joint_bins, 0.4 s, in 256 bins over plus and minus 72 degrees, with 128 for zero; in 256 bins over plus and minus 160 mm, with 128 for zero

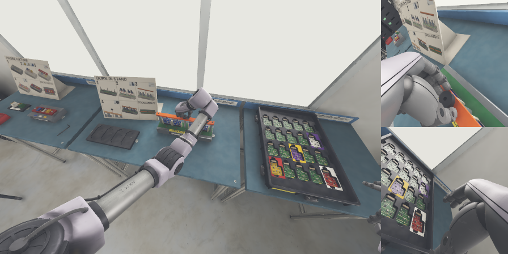R joints 24 34 110 24 -77 0, 594 -448 250, 30 -21 -93, 95 12 28, 96, tips 15 -12 123, 26 105 124, 5 106 125, -16 106 122, -40 102 103. L joints 53 -3 50 -39 -104 88, 642 347 161, 1 -1 -100, 8 -100 1, 30, tips 15 -24 124, 23 -70 125, 5 -69 125, -11 -40 66, -27 -37 59. Torso joints 489. Base. Camera 223 39 744, 51 32 -80, 53 -85 0

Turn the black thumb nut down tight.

128 128 128 128 128 128 255 128 128 128 128 128 128 128 128 128 128 128 128 128 128 128 149 129 87 139 123 171 81 128 128 128 128 128 128 128 128 128 128 128 128 128 128 128 128 128 128 128
